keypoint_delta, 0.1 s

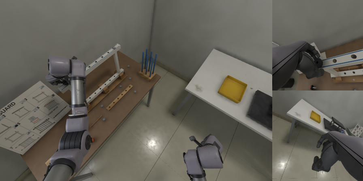R 366 718 76, 0 100 0, 86 0 52, 17, tips 15 24 109, 23 69 110, 5 44 74, -11 40 66, -27 37 60. L -397 561 382, 2 100 2, 94 -1 -35, 41, tips 15 -19 124, 23 -75 125, 5 -75 126, -11 -40 66, -27 -38 60. Base. Head -6 60. Camera 923, 0 87 50, 100 0 0

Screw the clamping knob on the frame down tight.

R500500500496500498504500503t500500500i500499500m500500500r500500500l500500500 L501499502494501525500501470t500497501i500505500m500505500r500500500l500500500 B500500500
